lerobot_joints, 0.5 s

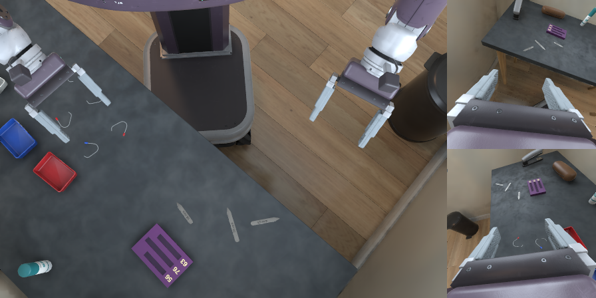R joints 46 29 48 124 -73 -59 156, 320 -194 133, 62 54 -57, 65 -76 -2, 94. L joints 50 18 58 100 92 50 6, 372 296 134, 64 -43 -63, -55 -83 1, 94. Torso joints 723. Camera 553 65 882, -20 1 -98, 7 100 0
{"right_j1.pos": 45.6, "right_j2.pos": 29.1, "right_j3.pos": 47.9, "right_j4.pos": 124.0, "right_j5.pos": -73.1, "right_j6.pos": -58.7, "right_j7.pos": 156.3, "right_grip.pos": 100, "left_j1.pos": 50.5, "left_j2.pos": 17.6, "left_j3.pos": 58.0, "left_j4.pos": 100.2, "left_j5.pos": 92.0, "left_j6.pos": 50.4, "left_j7.pos": 6.1, "left_grip.pos": 100, "t1.pos": 723.0}

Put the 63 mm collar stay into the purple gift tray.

{"right_j1.pos": 9.5, "right_j2.pos": 19.4, "right_j3.pos": 42.8, "right_j4.pos": 126.5, "right_j5.pos": -45.0, "right_j6.pos": -49.2, "right_j7.pos": 161.3, "right_grip.pos": 100, "left_j1.pos": 50.5, "left_j2.pos": 17.6, "left_j3.pos": 58.1, "left_j4.pos": 100.2, "left_j5.pos": 92.1, "left_j6.pos": 50.4, "left_j7.pos": 6.0, "left_grip.pos": 100, "t1.pos": 722.9}
